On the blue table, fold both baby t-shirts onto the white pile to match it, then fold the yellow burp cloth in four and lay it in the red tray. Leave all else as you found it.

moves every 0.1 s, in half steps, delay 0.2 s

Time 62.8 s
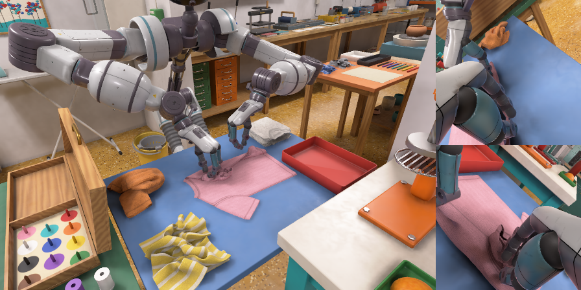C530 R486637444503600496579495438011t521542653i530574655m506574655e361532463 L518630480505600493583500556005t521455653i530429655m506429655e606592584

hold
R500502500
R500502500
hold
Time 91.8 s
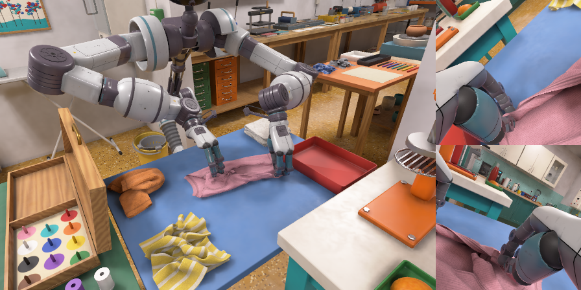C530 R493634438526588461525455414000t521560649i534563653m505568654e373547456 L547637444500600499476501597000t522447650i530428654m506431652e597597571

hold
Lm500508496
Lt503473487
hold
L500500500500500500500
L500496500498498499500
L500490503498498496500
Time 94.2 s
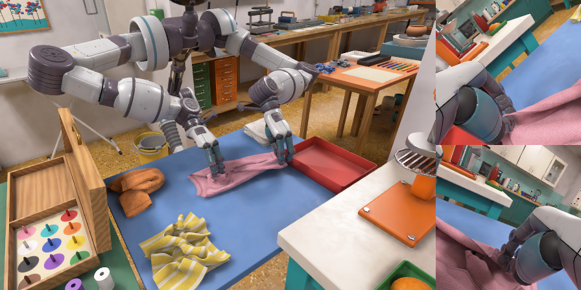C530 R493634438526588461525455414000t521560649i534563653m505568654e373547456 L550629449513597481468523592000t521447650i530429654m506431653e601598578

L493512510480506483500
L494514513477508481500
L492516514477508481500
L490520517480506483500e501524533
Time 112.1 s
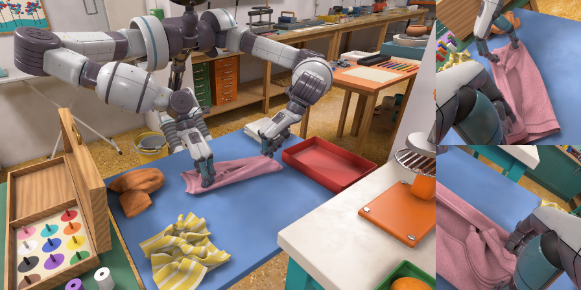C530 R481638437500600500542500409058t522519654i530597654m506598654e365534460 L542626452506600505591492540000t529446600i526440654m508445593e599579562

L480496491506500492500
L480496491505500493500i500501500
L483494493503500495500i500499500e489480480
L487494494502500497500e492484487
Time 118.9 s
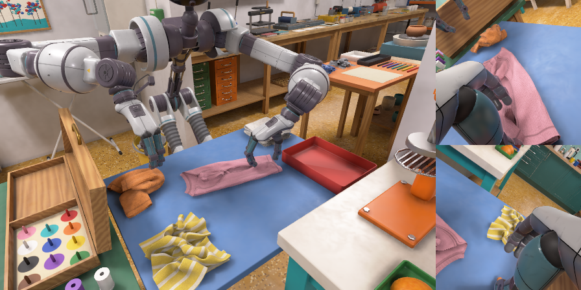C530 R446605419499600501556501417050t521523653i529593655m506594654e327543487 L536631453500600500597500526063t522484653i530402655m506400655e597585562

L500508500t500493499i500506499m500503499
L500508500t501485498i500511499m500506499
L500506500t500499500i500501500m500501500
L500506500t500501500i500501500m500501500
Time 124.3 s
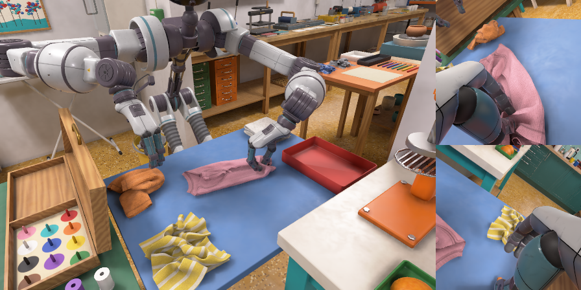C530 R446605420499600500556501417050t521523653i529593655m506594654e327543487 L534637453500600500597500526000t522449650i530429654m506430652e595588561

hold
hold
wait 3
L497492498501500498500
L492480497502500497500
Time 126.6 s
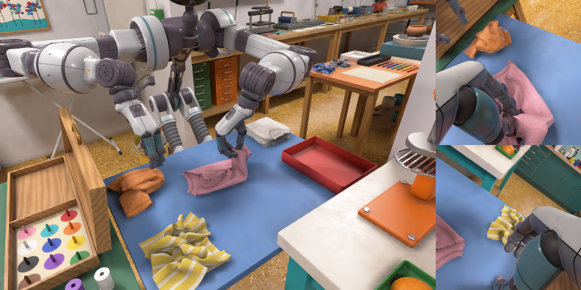C530 R446605419499600501556501417050t521523653i529593655m506594654e327543487 L510617447524597508593474527000t521448650i536435653m506430653e582569540

L464498492502496490500i495518491m501510496
L470498494501498491500t509473488i500521490
L483500496502500494500m502512495
L494500498
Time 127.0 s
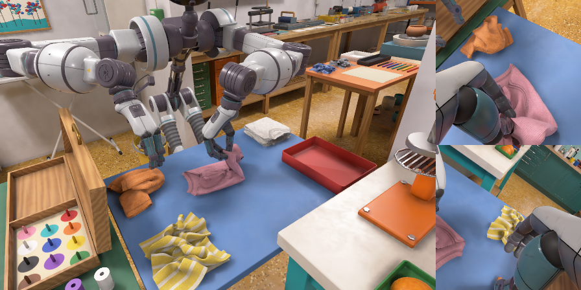C530 R446605419499600501556501417050t521523653i529593655m506594654e327543487 L502617446533594512589465528000t516447650i530434654m505429654e574565533

L500500500t510473488
Lt511472488m501513494
hold
hold
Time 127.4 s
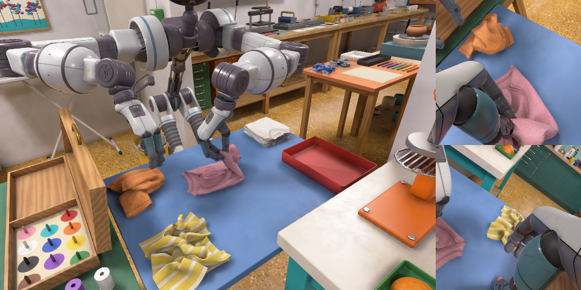C530 R446605419499600501556501417050t521523653i529593655m506594654e327543487 L500616445536593513588462528000t514447650i526433654m506428655e572564531

Li503522490
hold
hold
Lm501514494
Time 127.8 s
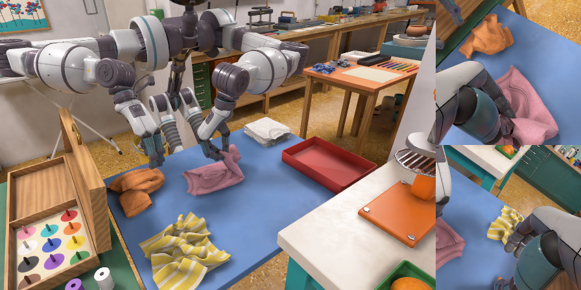C530 R446605419499600501556501417050t521523653i529593655m506594654e327543487 L500617445535593513588462528000t515447650i528433654m505428655e572564531

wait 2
Li499522490
L497500500
L488502496501498496500t509471487
L476506493503498492500
L465510490504498488500e462484473
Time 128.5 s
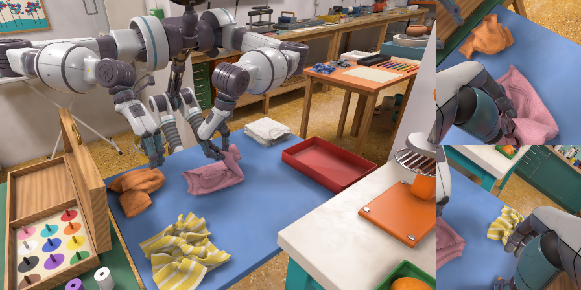C530 R446605419499600501556501417050t521523653i529593655m506594654e327543487 L500617445535593513588462528000t517447651i532435654m505429655e572564531

L463512491504498488500m501514494e459484471
L463514491505500486500e455488473
L465518490505498486500e454492475
L467522491502498487500i497521490
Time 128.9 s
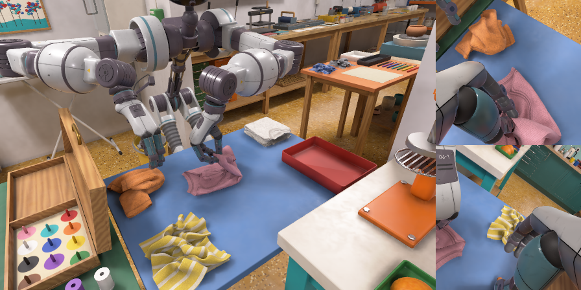C530 R446605419499600501556501417050t521523653i529593655m506594654e327543487 L494618444542589515585455528000t517447651i532435654m505429655e565562526

L470524491501498488500
L471524492501500491500
L476526493501500491500i500523489
L480526493501498491500t511471487m503514493
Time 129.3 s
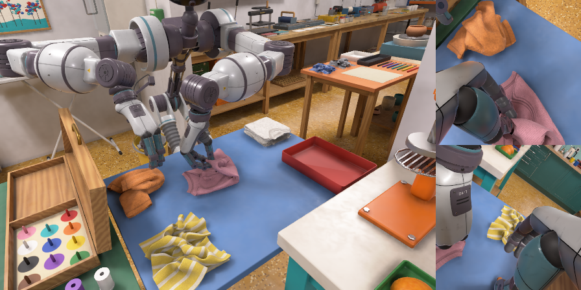C530 R446605419499600501556501417050t521523653i529593655m506594654e327543487 L487623442550585518580447528000t515447651i528434654m504430655e555561520

L483522496
L490514498500500497500
Lt509470486i496521490
hold
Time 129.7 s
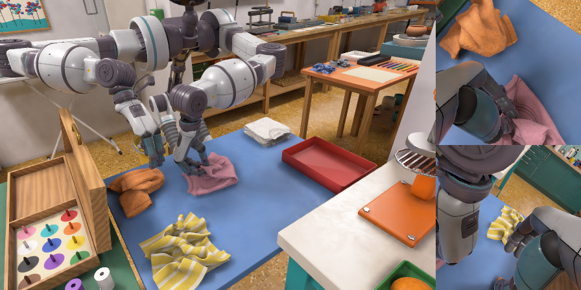C530 R446605419499600501556501417050t521523653i529593655m506594654e327543487 L483628440554581520576442528000t517447651i532436654m506429656e548562517

Li496521490
hold
hold
hold
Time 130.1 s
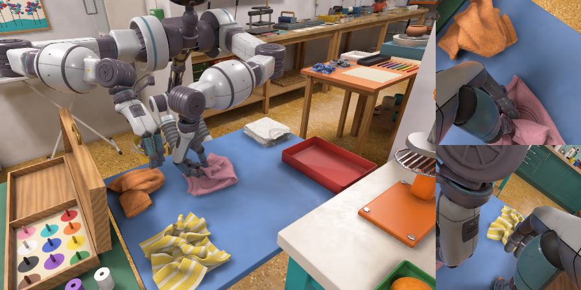C530 R446605419499600501556501417050t521523653i529593655m506594654e327543487 L482628440555581520576442528000t517447651i533436654m506429656e547562517

L502498501t509473488i498520491m501513493
L503498502t507484495i498511495m500509496
L504498501t506502501i500497499m500501498
L504498501t507506502i501496500m500502498
L504496501t508511502i501492500m501499498
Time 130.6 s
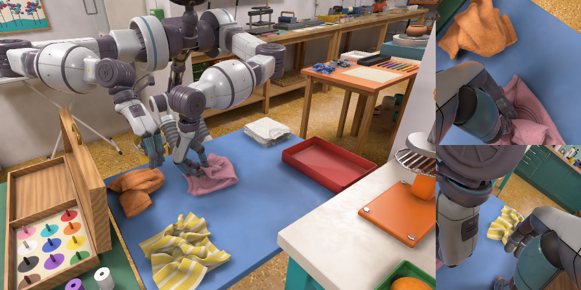C530 R446605419499600501556501417050t521523653i529593655m506594654e327543487 L483628441555581520576442528000t515447651i529435654m506429656e548562517

L503496502t506508502i500495501m500500499
L503498502t503508501i500492500m500496500
L503498502t500503500i500497500
L504498501t498504500i500496500m500495501
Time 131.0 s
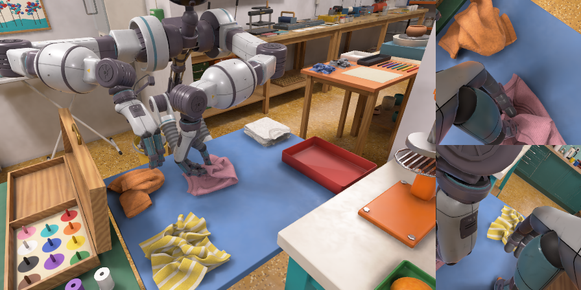C530 R446605419499600501556501417050t521523653i529593655m506594654e327543487 L484628441555581520576442528008t522456653i530428654m506428654e549562517

L504496501t498501499i500499500m500498500
L503496502t499504500i500496500m500496500
L503498502t500501500i500499500m500498500
L504498501t500504500i500496500m500495500
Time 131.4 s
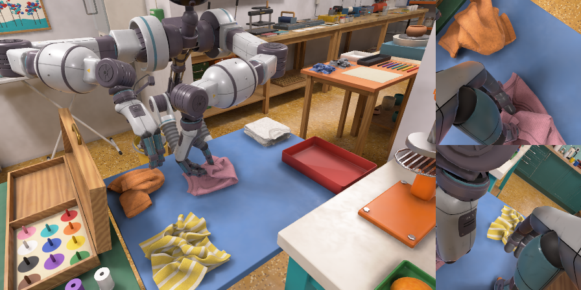C530 R446605419499600501556501417050t521523653i529593655m506594654e327543487 L484627441555581520576442528016t522461653i530424654m506424655e549562518

L504498501t500502500i500498500m500498500
L503496502t500505500i500495500m500495500
L503498502t500505500i500495500m500495500
Lt500505500
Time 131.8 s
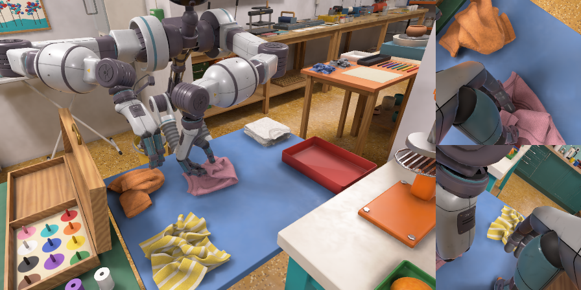C530 R446605419499600501556501417050t521523653i529593655m506594654e327543487 L485626441555581520576442528023t521464653i530420654m506420654e550562518

hold
L500500500
hold
L500498500
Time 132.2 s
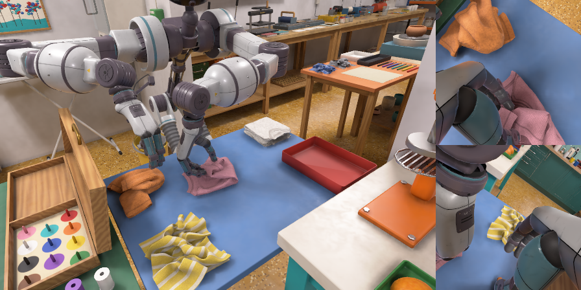C530 R446605419499600501556501417050t521523653i529593655m506594654e327543487 L486626442555581520576442528033t521469653i530415654m506415654e551562518

L494492498
L486484495
L480480493e481482489
L479478492
L480474493
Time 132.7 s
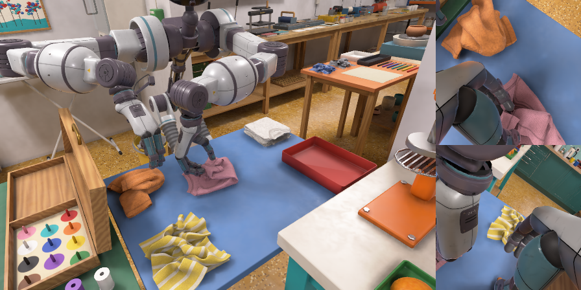C530 R446605419499600501556501417050t521523653i529593655m506594654e327543487 L484624441555581520576442528034t521469653i530415654m506415654e549561518

L485474494i500499500
L491476496500500503500
L497476498497500508500t500502500i500498500m500498500
L507476500493500517500
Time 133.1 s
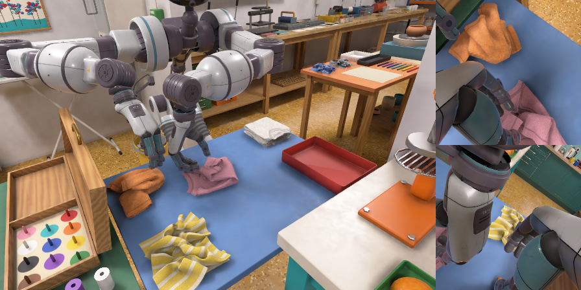C530 R446605419499600501556501417050t521523653i529593655m506594654e327543487 L480619440555581520576442528034t521469653i530415654m506415654e546557516

L518476505492500526500t500502500i500498500m500498500
L529478508491500530500t500502500i500498500m500498500
L535484510491500530500t500502500e574524540
L535490510490500527500t500503500i500498500m500498500
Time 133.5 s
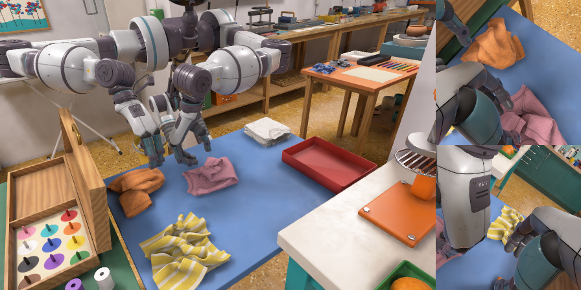C530 R446605419499600501556501417050t521523653i529593655m506594654e327543487 L481614440543589515584454530038t521471653i530413654m506413654e553558519

L535496510491500523500
L535500510493500520500i500498500m500498500
L536500511496500517500t500502500m500498500
L537502514497502515500
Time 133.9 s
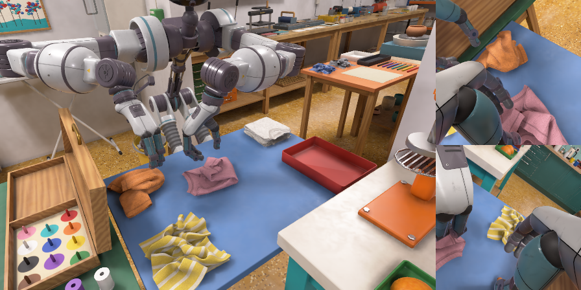C530 R446605419499600501556501417050t521523653i529593655m506594654e327543487 L488612442526596508591473533043t521474653i530411654m505411654e567564528

L540502513497502515500i500498500m500498500
L540502513495500514500
L542502513496500512500t501502500
L540504513496500512500e535518537
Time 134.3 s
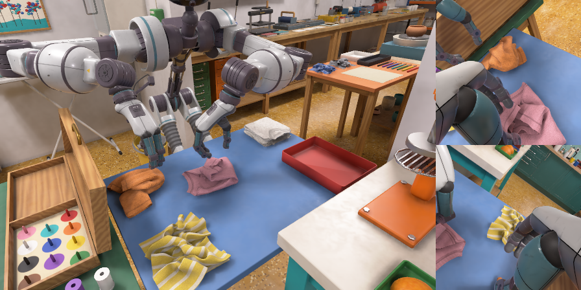C530 R446605419499600501556501417050t521523653i529593655m506594654e327543487 L496612444514599505593485532046t521475653i530409654m505408654e577571535

L538502512496500512500m500499500
L535504513498500510500
L534506511498500510500i499499500
L529502511497502508500
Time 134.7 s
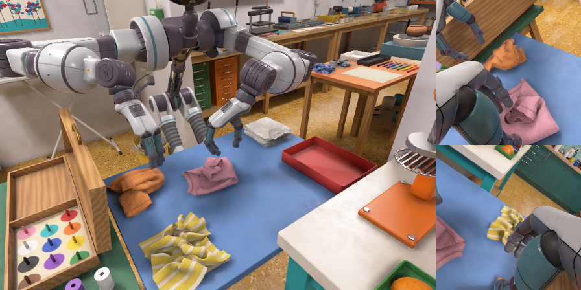C530 R446605419499600501556501417050t521523653i529593655m506594654e327543487 L503613447506600502594494533049t522477653i530408654m505407655e584575543

L525504510498502506500i500499500
L514502505
hold
hold
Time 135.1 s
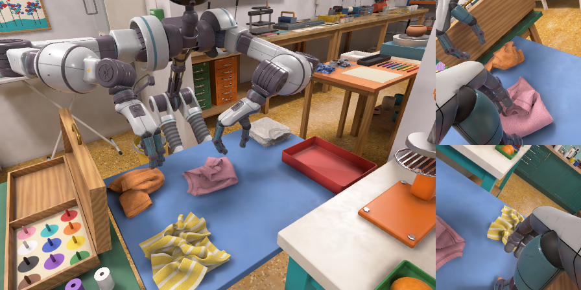C530 R446605419499600501556501417050t521523653i529593655m506594654e327543487 L509613449500600500595500532049t522477653i530407654m505407655e589579549

L498500499
hold
L500504500t500499500i500501500m500501500
L501512498t500495500i500503500m500502500
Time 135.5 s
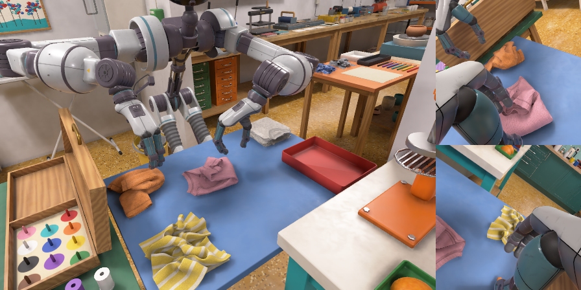C530 R446605419499600501556501417050t521523653i529593655m506594654e327543487 L509613449500600500595500532049t522477653i530407654m505407655e589579549

L502520497500502503500t500498500m500503500
L501524496499504504500t500495500i500503500
L501528496499504504500t501486498i500509499m501505499
L499532494498504503500t500499500i500502500m500503500e496516502
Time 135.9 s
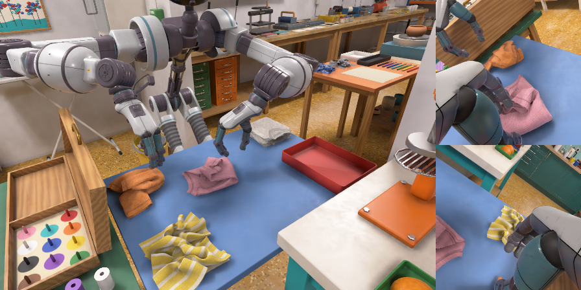C530 R446605419499600501556501417050t521523653i529593655m506594654e327543487 L509616448499600500595501531044t522474653i530409654m505409655e588581550

L499536494498506503500t499499500i500503500m500504500e496516502
L498536496499506504500t500497500i500503500m500502500
L497538498t500502501i500500501m500501500
L495540497499502502500t500501500i499500500m500501500
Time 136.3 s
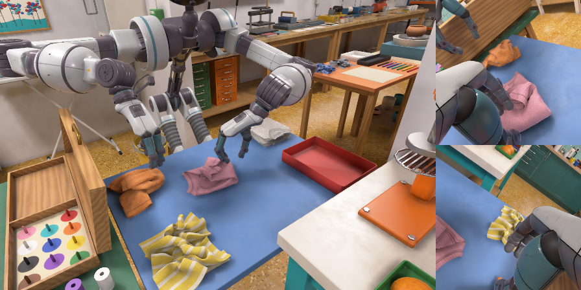C530 R446605419499600501556501417050t521523653i529593655m506594654e327543487 L509623447496600499596504527035t522469653i530414654m506413654e587585550

L490536498t500495499i500505499m500504499
L481524496500500500500t500499500i500502500m500501500
L477512494t500498500i500501500
L477510494t500493499i500505499m500502500
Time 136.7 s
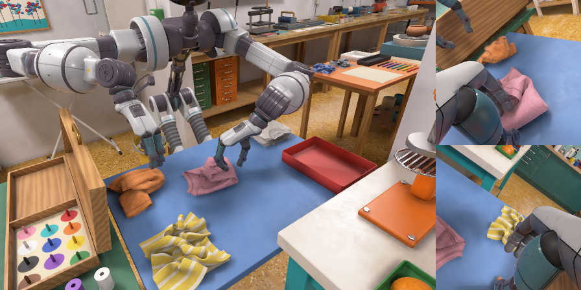C530 R446605419499600501556501417050t521523653i529593655m506594654e327543487 L508631447495600499596505526032t522468653i530416654m506415654e585590550

L485512497t500502501i500499500m500500501
L494516498
L500516500
L500510500
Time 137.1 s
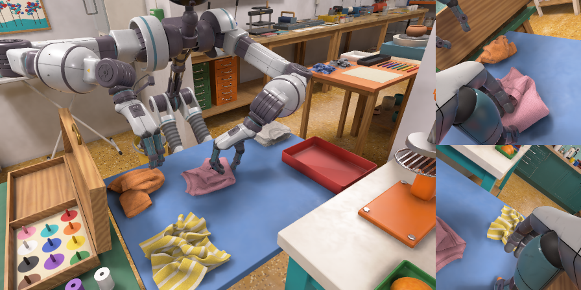C530 R446605419499600501556501417050t521523653i529593655m506594654e327543487 L503633446495600499596505526025t522464653i530419654m506417654e583591548

hold
Lm500498501
hold
Li500499501
L500504500i500498501
Lm500498500
L500506500i500499500
hold
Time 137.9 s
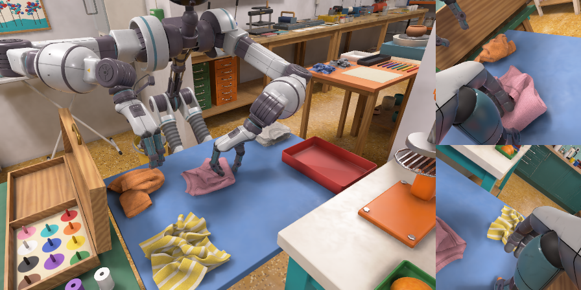C530 R446605419499600501556501417050t521523653i529593655m506594654e327543487 L503635446495600499596505526031t522468654i530416655m506417655e583593548

L500506500m500498501
hold
L500506500
hold
L500506500m500497502
hold
L500508500i500500499
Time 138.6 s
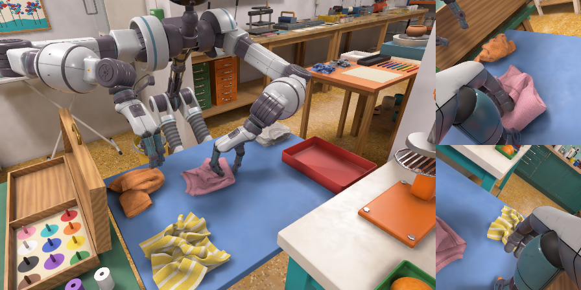C530 R446605419499600501556501417050t521523653i529593655m506594654e327543487 L503635446495600498596506526031t522468654i530416655m506417654e582593549

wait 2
Li500499500
hold
Lm500496502
hold
Lt500498500i500501501m500501501
Lt500496499i500499500m500501500
Lt501489497i500504499m500503499
L502506501t500499500i500502500m500500501
Lt499500501i500502501m500502501
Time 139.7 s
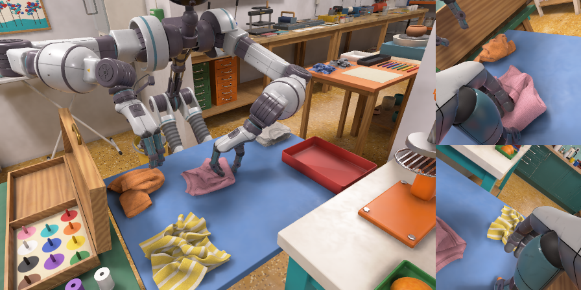C530 R446605419499600501556501417050t521523653i529593655m506594654e327543487 L503636446494600498596506526027t522465653i530417654m506418654e582593549

L504508501i500502501
Lt500494498i500504499m500502499
Lt502481494i500512496m500507498
Lt503472490i500517494m500510497
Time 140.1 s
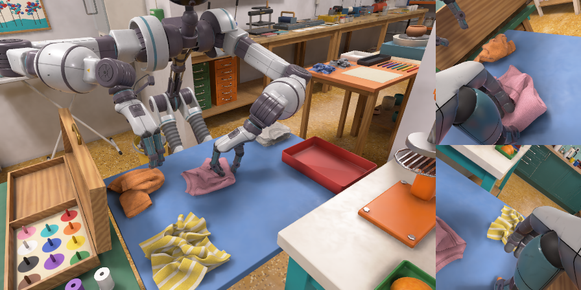C530 R446605419499600500556501417050t521523653i529593655m506594654e327543487 L503636446494600498596506526023t521463653i530419655m506420654e582593549

L504506501t503474490i499517494m500510497
Lt502481492i499513495m500507498
L504506501t503481492i499515495m501506499
Lt503481492
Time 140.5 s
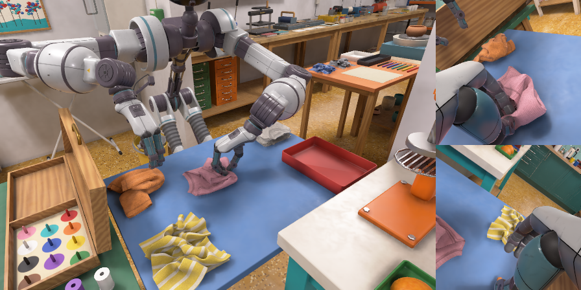C530 R446605419499600501556501417050t521523653i529593655m506594654e327543487 L504636446495600499596506526000t522447649i530428652m506428651e583593549

Lt503482493
L503508500t502486495i500513496m500504499
Lt501491497i500510497m500502500
Lt501490497i500511497m500503500
L504508501
Lt503481492i500517494m500507498
L506508502t503477489i500519492m500508497
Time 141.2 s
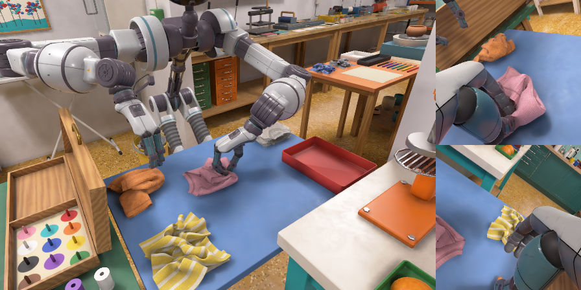C530 R446605419499600500556501417050t521523653i529593655m506594654e327543487 L504636446495600498596506526000t522447650i529427653m506429652e583594549

Lt503476489i500520492m500508497
Lt503475488i499521491m500508497
L504508501
hold
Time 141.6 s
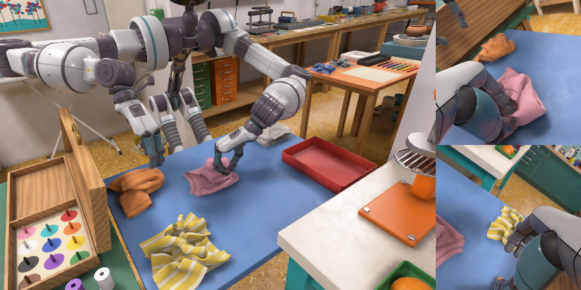C530 R446605419499600501556501417050t521523653i529593655m506594654e327543487 L504636446494600498596506526000t522446650i530428654m506431652e583594549

hold
Lt504475488
Li500522491
Lm501508497
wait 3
L498494499
L498486499
L494476498
L490468498
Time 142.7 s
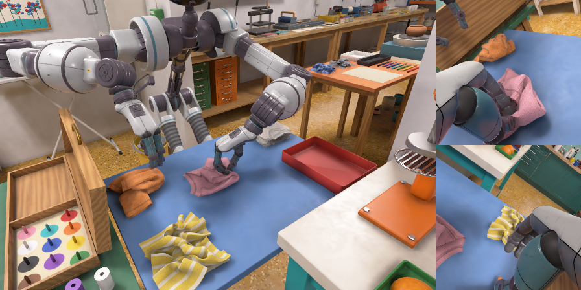C530 R446605419499600501556501417050t521523653i529593655m506594654e327543487 L504635446495600499596505526000t522446650i530428654m506432652e583593549

L485458497t503474488
L483456496501504498500
L479452495501508496500
L476452493501510496500i499522491m501508497e485464470
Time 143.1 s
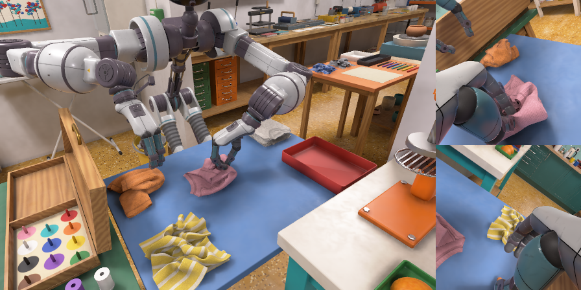C530 R446605419499600501556501417050t521523653i529593655m506594654e327543487 L502628445495600499596505526000t522446650i530428654m506432652e582591547

L471452492502512497500e482462470
L469450493502512497500i499523491
L473448493501512496500t503473487m500509496
L476448495501512496500
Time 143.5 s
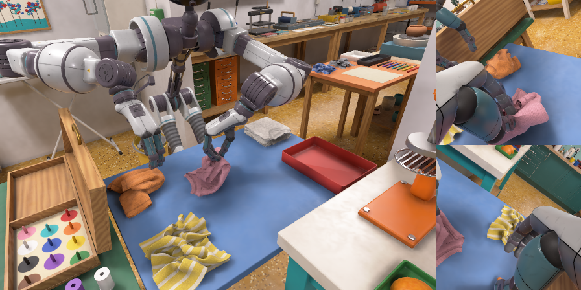C530 R446605419499600501556501417050t521523653i529593655m506594654e327543487 L496618444498600500598502518000t523446651i531428654m507432653e579584541

L484448498498514496500
L487448501498516496500
L492450501496518495500e487464481
L492450501495518497500e490462483
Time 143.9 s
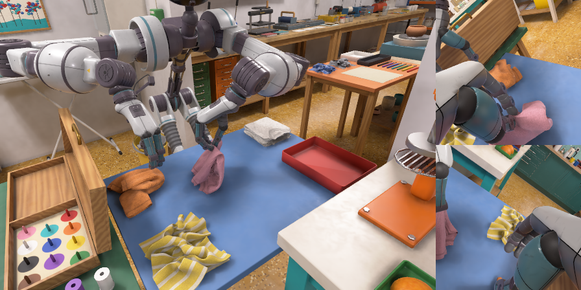C530 R446605419499600501556501417050t521523653i529593655m506594654e327543487 L492607443501600499600499508000t523446651i533430654m506433653e575577535

L493456503497516498500
L496460502497514498500
L499468502498512496500
L499474502498510496500
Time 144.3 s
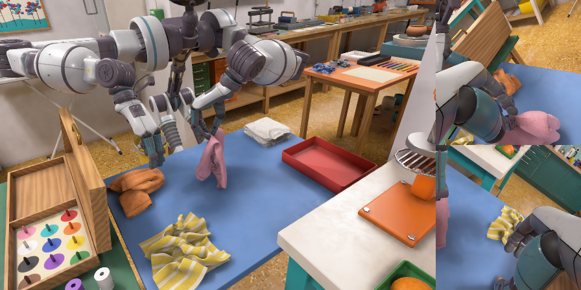C530 R446605419499600501556501417050t521523653i529593655m506594654e327543487 L491597444503600496600497496000t523446651i533430654m506433653e572570532

L499484502i496522490
L498494499500502500500
hold
hold
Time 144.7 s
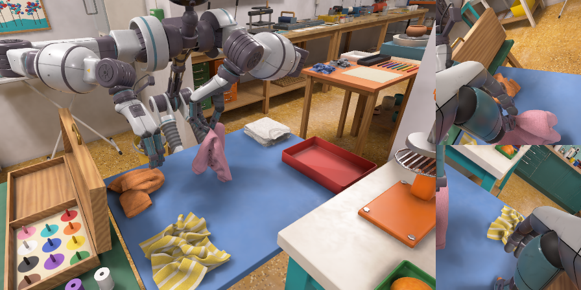C530 R446605419499600501556501417050t521523653i529593655m506594654e327543487 L490592444505600495599495490000t523446651i533430654m506433653e571566530

hold
hold
hold
hold
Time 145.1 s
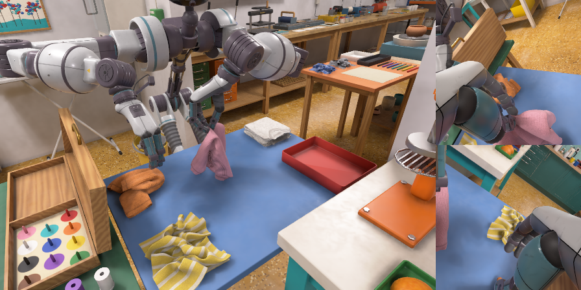C530 R446605419499600501556501417050t521523653i529593655m506594654e327543487 L490592444504600495599495490000t523446651i533430654m506433653e570566530

hold
hold
hold
hold
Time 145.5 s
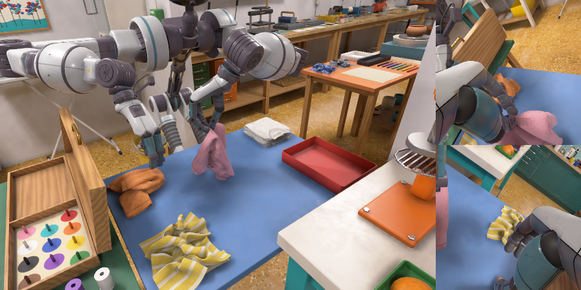C530 R446605419499600501556501417050t521523653i529593655m506594654e327543487 L490592444504600495599495490000t523446651i533430654m506433653e570566530

hold
hold
hold
hold
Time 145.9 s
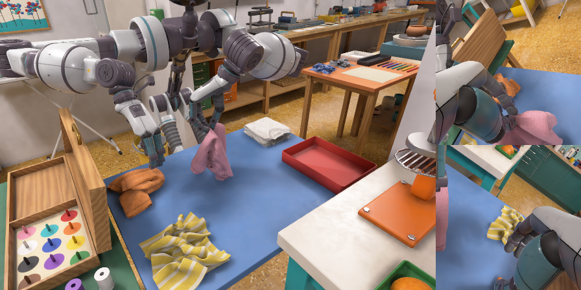C530 R446605419499600501556501417050t521523653i529593655m506594654e327543487 L490592444504600495599495490000t523446651i533430654m506433653e571566530

hold
hold
hold
hold
R502500497 L501500498 B499500500
